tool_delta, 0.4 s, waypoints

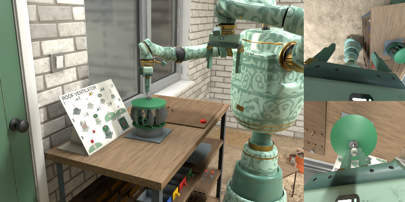R -25 370 1491, 0 100 1, 10 1 -99, 20. L 259 188 1080, 0 100 0, -69 0 72, 110. Base. Camera 621, 0 28 96, 100 0 0

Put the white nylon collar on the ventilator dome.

R504498505500500500481 L500500500 B500500500
